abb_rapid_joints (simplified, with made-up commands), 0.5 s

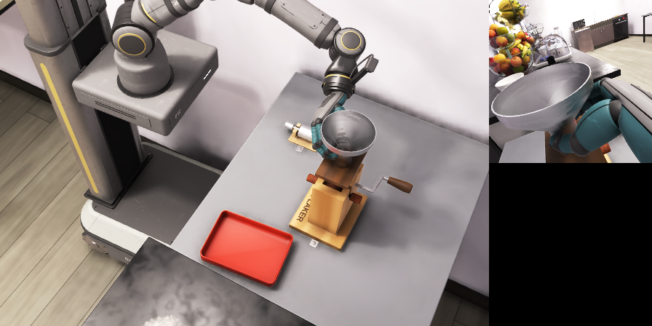R joints -24 45 -32 68 130 -67 -8, 629 -146 1014, 69 -55 -47, -62 -79 1, 30, tips 12 15 104, 17 59 105, 3 58 105. Torso joints 468. Camera 756 -797 1852, -27 52 -81, 90 44 -1
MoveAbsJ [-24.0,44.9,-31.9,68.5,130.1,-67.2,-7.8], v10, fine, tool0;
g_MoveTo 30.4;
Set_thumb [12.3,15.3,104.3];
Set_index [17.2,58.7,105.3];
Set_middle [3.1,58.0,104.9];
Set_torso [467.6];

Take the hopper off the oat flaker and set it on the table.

MoveAbsJ [-36.3,25.9,-36.3,99.3,116.3,-58.7,4.2], v300, fine, tool0;
g_MoveTo 15.6;
Set_thumb [13.7,34.0,100.2];
Set_index [17.3,47.1,102.2];
Set_middle [3.8,52.3,103.2];
